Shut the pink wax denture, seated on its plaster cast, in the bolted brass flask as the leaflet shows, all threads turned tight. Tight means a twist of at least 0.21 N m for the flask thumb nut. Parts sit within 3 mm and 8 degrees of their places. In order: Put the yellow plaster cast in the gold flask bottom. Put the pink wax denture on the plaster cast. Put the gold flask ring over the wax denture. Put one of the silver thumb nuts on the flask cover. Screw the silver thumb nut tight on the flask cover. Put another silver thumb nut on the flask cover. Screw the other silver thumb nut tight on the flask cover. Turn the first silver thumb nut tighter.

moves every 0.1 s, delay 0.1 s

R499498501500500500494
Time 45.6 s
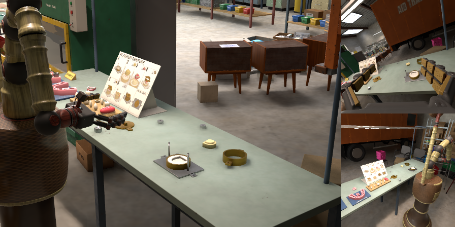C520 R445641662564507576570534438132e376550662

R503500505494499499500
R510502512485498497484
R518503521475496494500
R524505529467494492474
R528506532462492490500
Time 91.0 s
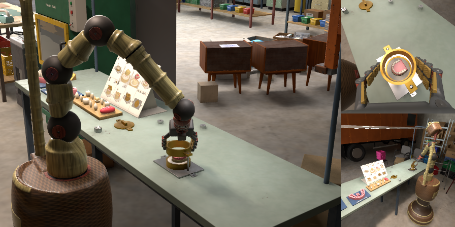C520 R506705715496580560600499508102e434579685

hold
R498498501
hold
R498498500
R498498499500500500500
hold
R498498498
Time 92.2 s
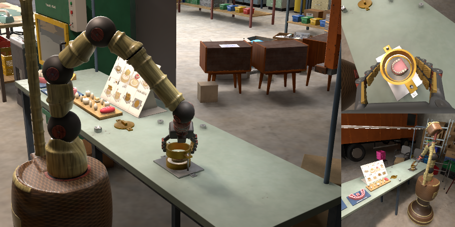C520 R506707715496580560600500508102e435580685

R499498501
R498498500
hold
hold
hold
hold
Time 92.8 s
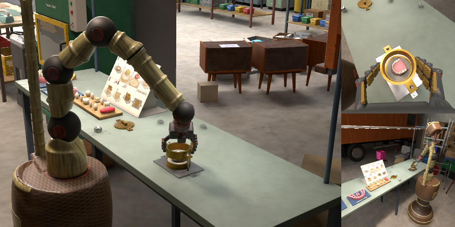C520 R506707716496580560600500508102e435580685

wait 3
R498503500
R498509500
R498514500
R499513500
R498507500
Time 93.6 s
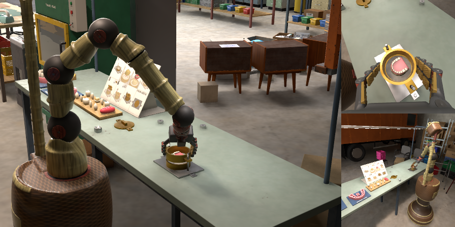C520 R506712716496580560600500508102e438582684

hold
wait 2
R499499500500500500514
R499498500
hold
hold
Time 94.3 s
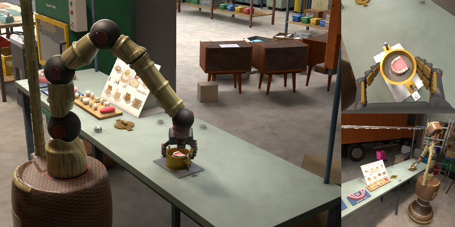C520 R506713716496580560600500507103e438582684

hold
hold
hold
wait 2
R498488500
R498476501500500500496
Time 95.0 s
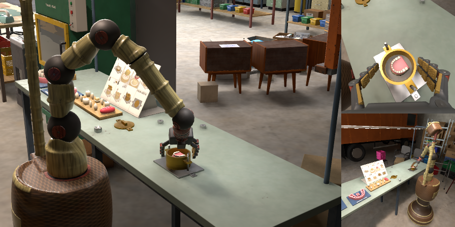C520 R506713715496580560600500507116e438582684

R498461504499499499500
R495456510499499498477
R490460525500498495500
R483471540500497492460
R478481551501496490500
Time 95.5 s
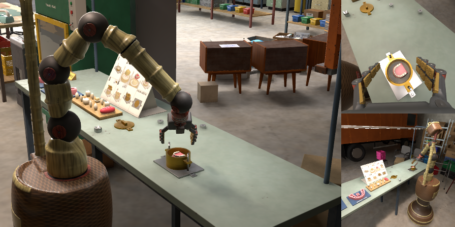C520 R505697720498580560600496508106e426575687

R477487553502496490460
R476491553503496491467
R476491553504496492464
R475492552505495494500
R472493551505494496476
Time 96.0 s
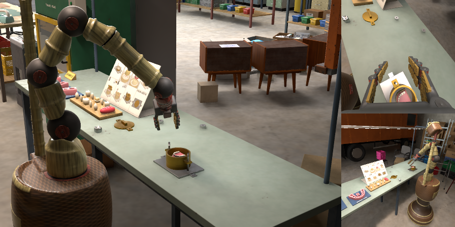C520 R493690746507578562597480515061e408571692

R470495551504494498500e488504503
R469495550504493500493
R467496549503492502500
R466496547502492503500
R465499547501492505500
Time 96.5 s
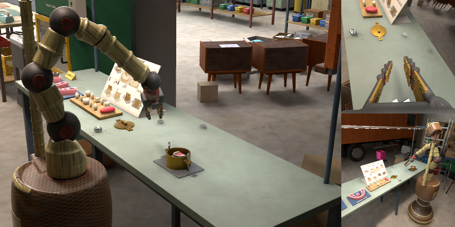C520 R476688774500575566594477525036e402572694

R466500547500492505500
R467502548499492506500
R467502548499492506500
R468504548498493505500
R469504549497494505500
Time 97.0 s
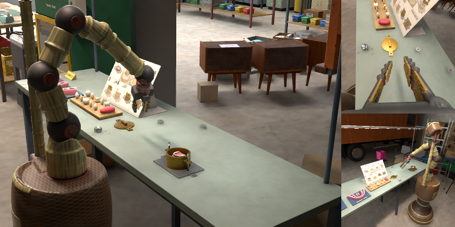C520 R459689798485576564591486538036e408572703

R469505549496495505500
R470507549496495505500
R471509549496496504500
R473513546496496504500
R479522536496497503500
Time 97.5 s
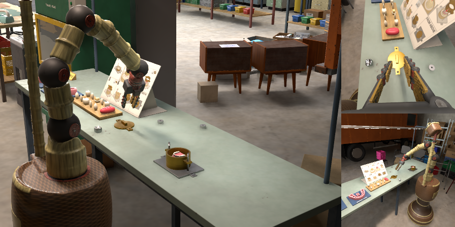C520 R444693823475579555589496546036e414575719

R486532524
R493532511
R497525503
R500513498
R500505498500500500500
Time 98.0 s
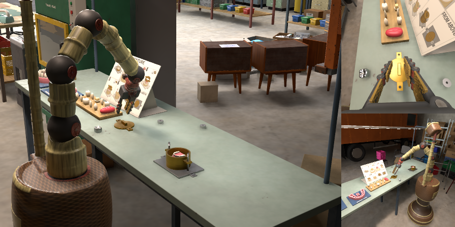C520 R439707832472580552588500548036e418581730

hold
hold
hold
hold
R500498498
R501498497
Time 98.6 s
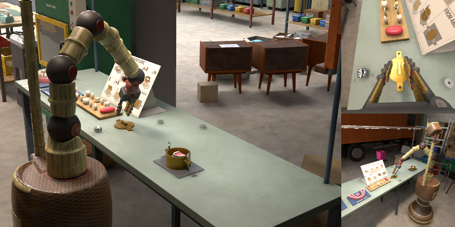C520 R439708832472581552588500548036e418581730

hold
hold
hold
R500508499
R501517499500501500500
R501523499
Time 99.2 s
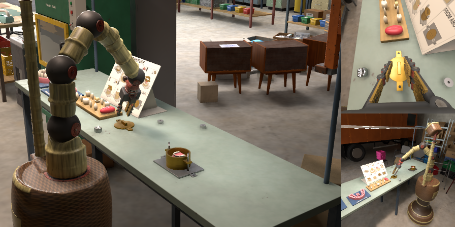C520 R439710831472581552588500548036e420583732

R502520500500501500464
R500513499
R500506499
R499501499
hold
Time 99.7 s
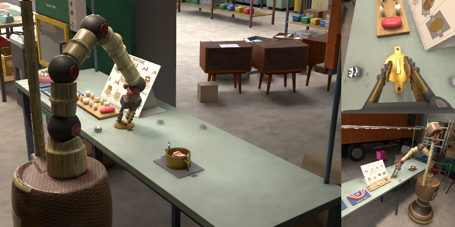C520 R440718832472581552588500547032e421586735

R500499499
hold
R500499498
hold
hold
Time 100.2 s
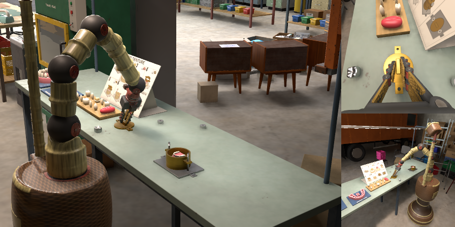C520 R440718832472581552588500547013e422586735

R500487498
R500474498
R500458500
R500448498
R504445493501499500500
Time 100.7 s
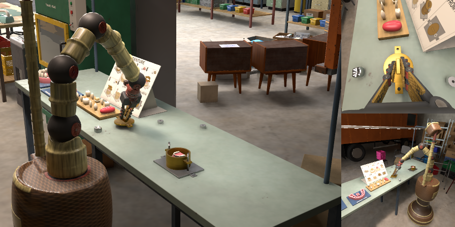C520 R440711832472581551588500547013e419582731

R510448486
R520461473501497500500
R528474461501496500500
R533486453500496501500
R534492450500497501500
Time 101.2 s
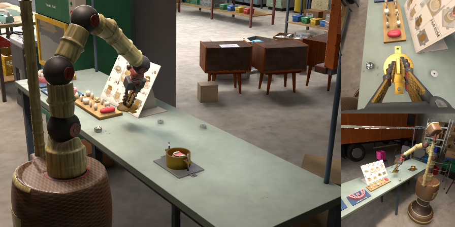C520 R448691820470581551586500551013e416574717

R534495449500497500500
R534495449500497499500
R533495448500497499500
R533495448500497500500
R533495447
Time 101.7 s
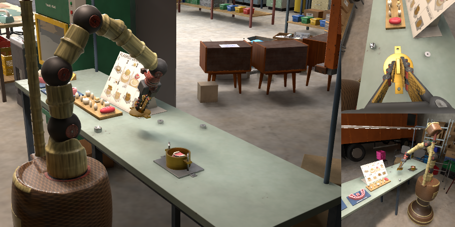C520 R464689798468581550584500555013e419573710

R533495448
R532495447
R531496447500499499500
R530496446
R530496446
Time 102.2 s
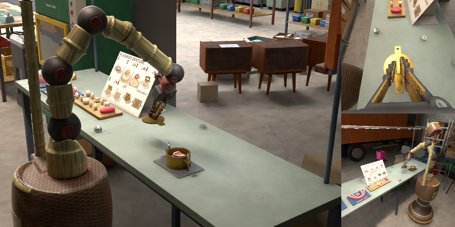C520 R482689770467581549583500556013e426574703

R530495446
R530495446
R528495445
R528495445500500500500
R527496445
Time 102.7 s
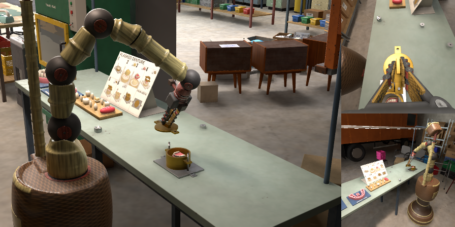C520 R497688744467581549582500557013e434575696

R528497445
R526500448
R523505452
R515513467
R507518483
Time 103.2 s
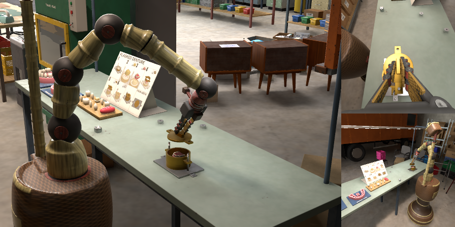C520 R510689719467581549582500557013e445580688

R501513495
hold
hold
hold
R500497500
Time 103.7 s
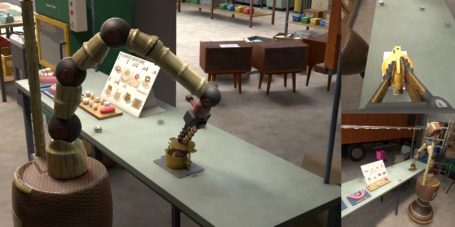C520 R511695716467581549582500557013e447581687

hold
hold
R498497502
R498497502
hold
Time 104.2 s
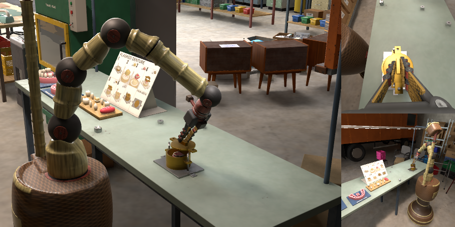C520 R511695717467581549582500557013e447581688

hold
hold
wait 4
R493497499
R487498498
R485499497
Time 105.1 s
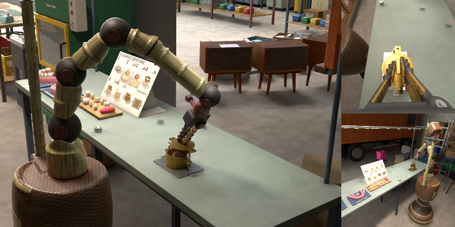C520 R509695716467581549583500556013e445581687

R489500498
R495502499
R498504500500500501500
R499507500
R499508500
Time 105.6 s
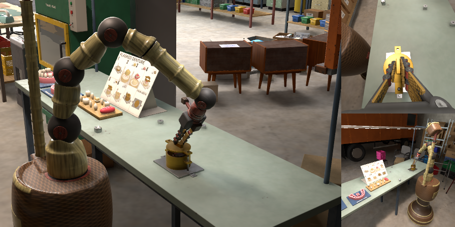C520 R507698716466581549582500557013e445581687

R500506501
R501502501
R501499501
R500499501
R498498500
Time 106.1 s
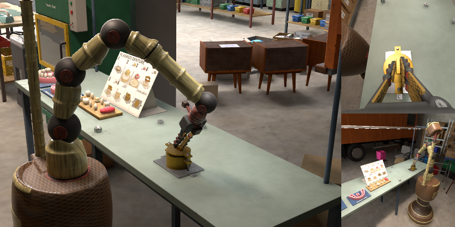C520 R507701716466581548582501557013e447582687

R496499499
R495499498
R496499499
R499497500
R502497500
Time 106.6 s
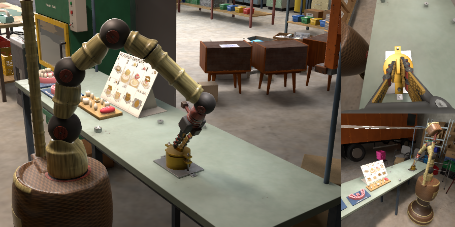C520 R506701716467581549583500556013e446582687

hold
hold
R499497501
R498498501
R498499501
R498501500
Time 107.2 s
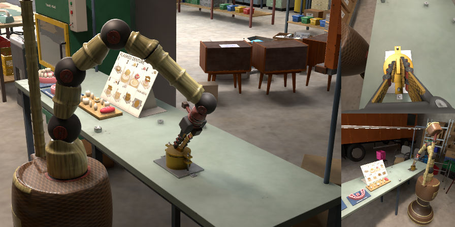C520 R507702716466581549583500556013e447582687

hold
hold
hold
R498499501500500500512
R498498501
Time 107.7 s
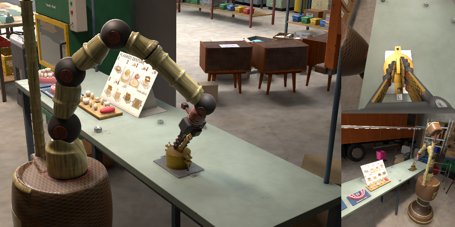C520 R507702716467581549582500557013e447582687

hold
hold
hold
R499498500
hold
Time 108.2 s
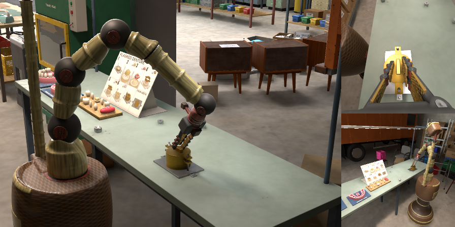C520 R506702716467581549582500557025e447582687

hold
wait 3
R497498500
hold
hold
hold
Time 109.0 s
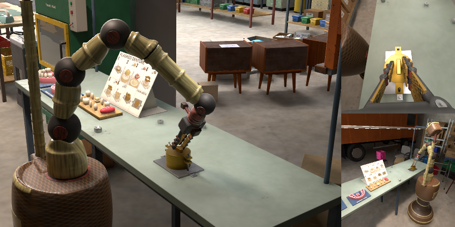C520 R506702716467581549582500557025e447582687

R499488503500498497500
R498479509501496493506
R496475521502489482500
R494480533504483473512
R493485540505478467500
R493490542505477466517
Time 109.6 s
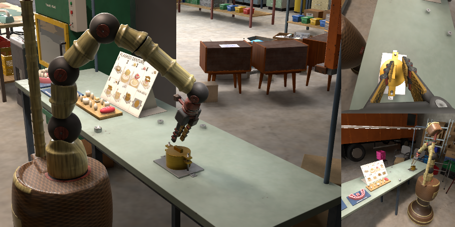C520 R505694723478585548572481567025e434576690

R495492542504477465500
R495492542504477465512
R494492543503476466500
R493493544502475466504
R493494547501474467500
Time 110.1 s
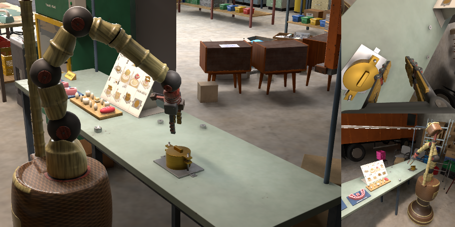C520 R502691744510585551518448583046e412572694

R493494549499472469500
R492495552496471471500
R492495554494470472500
R491497556491468474500
R491498557489467476500
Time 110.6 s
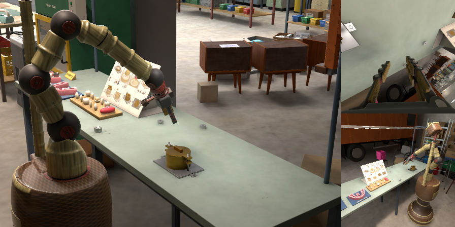C520 R498689773527577557446463576050e403577695

R491499558486466479500
R490501558484466482500
R490502558482466485500
R490503557481466488500
R490504555480465491500
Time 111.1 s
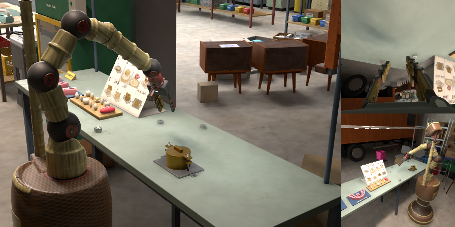C520 R493690802522584549406504535050e414577710

R490505553478465494500
R490506551477467497500
R491506549477468499500
R491509548478468502500
R491514546479469503500
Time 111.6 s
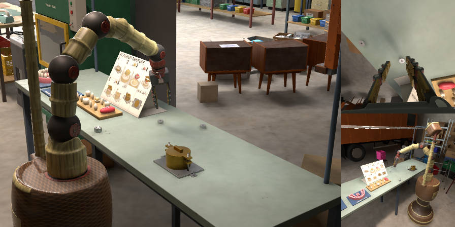C520 R488693828507598520404512473050e428587739

R493525535484476503500
R494534522490484502500
R497532508496492501500
R498523501
R499512498501500500500
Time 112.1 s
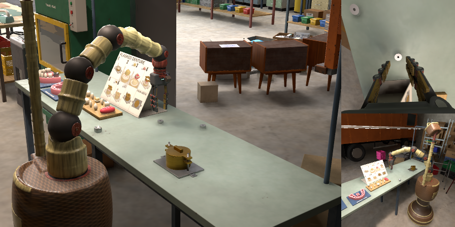C520 R485706842500600499417500444050e434600757

R499507498
R500502499
hold
hold
hold
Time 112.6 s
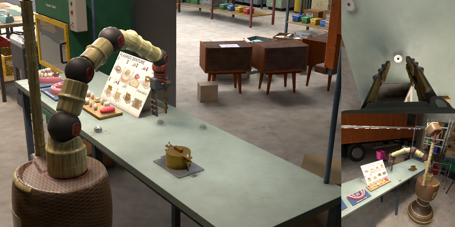C520 R485710842500600500418500443050e435602758

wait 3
R500498497
hold
hold
R500498498
hold
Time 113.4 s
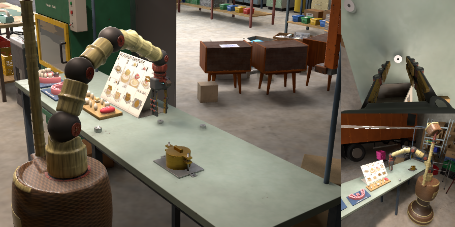C520 R485710841500600500417500444050e435602758

hold
R500500498500497500500
R500504498500494500500
R500511498500492500500
R500517498501493500500
R500519498501495500500
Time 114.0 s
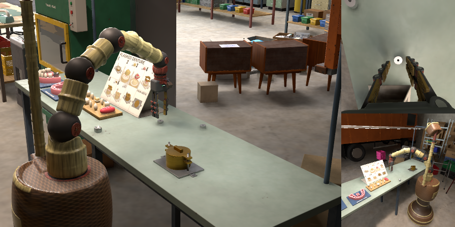C520 R486713841500600500422500437050e435603758

R500517498500498500469
R499511498
R499505498
R499501498
hold
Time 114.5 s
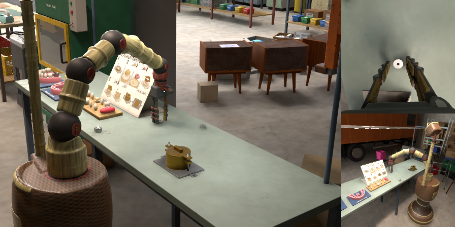C520 R486720841500600500424500435049e436606760

hold
R500499499
hold
hold
hold
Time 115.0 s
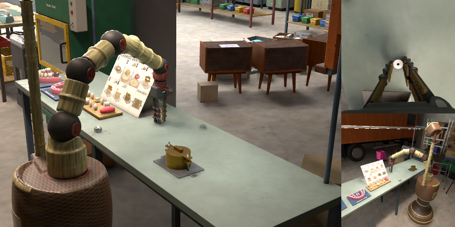C520 R486721841500600500424500435029e436606760

hold
hold
R499487499
R500474499
R500458499
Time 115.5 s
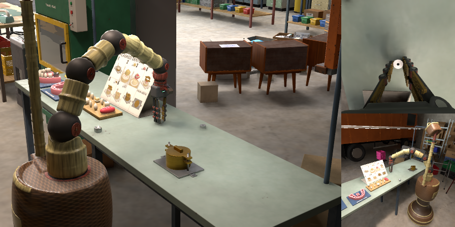C520 R486719841500600500424500435028e436606760

R499452497
R500449491500498500500
R501453481500494500500
R502464465500489501500
R503476452500485501500
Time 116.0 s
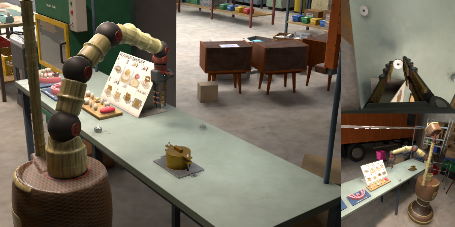C520 R486695834500600500429500429028e432593750

R503487442500483500500
R503492439500483500500
R503494439499483500500
R503495439499483500500
R503495440499483500500
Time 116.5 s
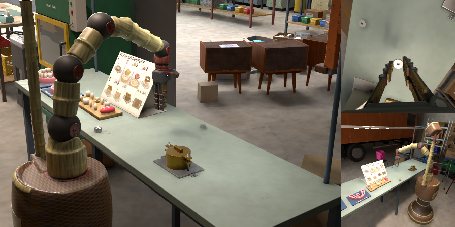C520 R488691805500600501453501412028e427582730

R503495439499483500500
R503495439499484500500
R503495439499485500500
R503495439499486500500
R504495439499486500500
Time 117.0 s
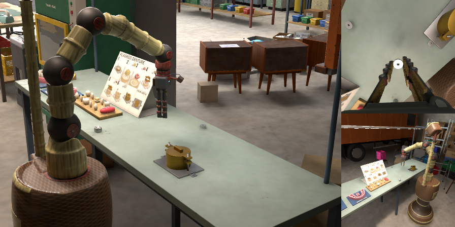C520 R490690775500600501478501402028e420575713

R504495439499487500500
R504495439499487500500
R503495439499488500500
R503496439499489500500
R504499441499490500500
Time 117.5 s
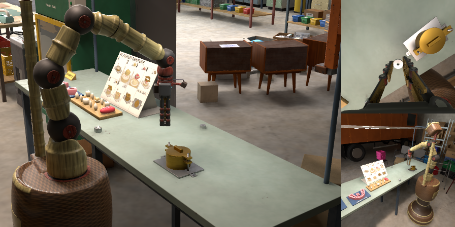C520 R492688745500600502500502400028e411572700

R504504446498491500500
R502513463498494500500
R501519480499497500500
R500515493
hold
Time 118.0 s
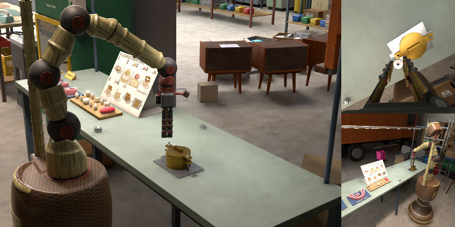C520 R494695730499600500509501400028e411572697

hold
R499498499500500499500
hold
hold
hold
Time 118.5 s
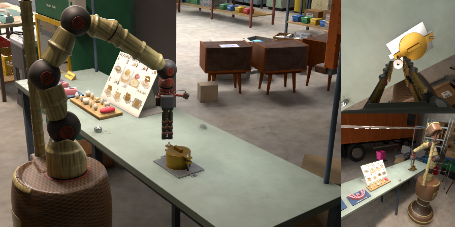C520 R494695730500600500509500400028e411572697

hold
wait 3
R504503500
R508508501
R508510501
R504508500
